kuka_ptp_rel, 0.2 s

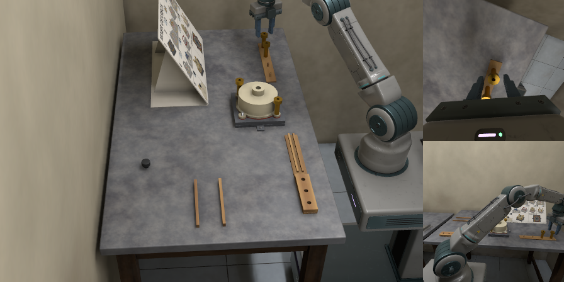R joints 58 47 -10 56 8 77 1, 362 -580 73, 0 0 -100, -92 -39 0, 44. Torso joints 410. Base. Camera 657 1277 1161, -4 -75 -66, -100 5 0

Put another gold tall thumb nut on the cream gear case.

PTP_REL {A1 0.06, A2 0.19, A3 0.01, A4 0.29, A5 0.03, A6 -0.47, A7 -0.09}
